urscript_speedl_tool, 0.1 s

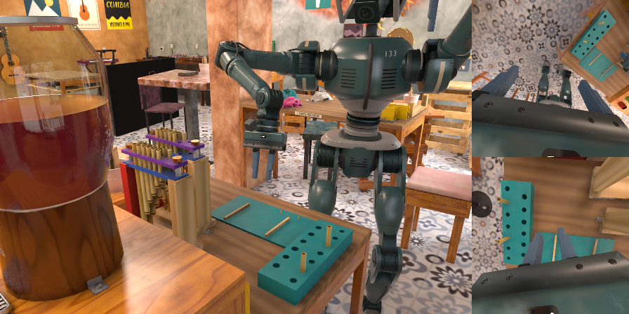R 62 381 904, -12 95 -29, -93 0 38, 28. L 494 3 822, 0 100 0, -96 0 29, 110. Base. Camera 615, -1 34 94, 100 2 0

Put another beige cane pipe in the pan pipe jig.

speedl(in_tool([-0.016, -0.207, 0.121, 0.14, 0.04, -0.37]), a=5) # right
rq_move(190) # right
speedl(in_tool([0.000, 0.000, 0.000, 0.00, 0.00, 0.00]), a=5) # left
rq_move(0) # left
set_base([0.000, 0.000, 0.00])
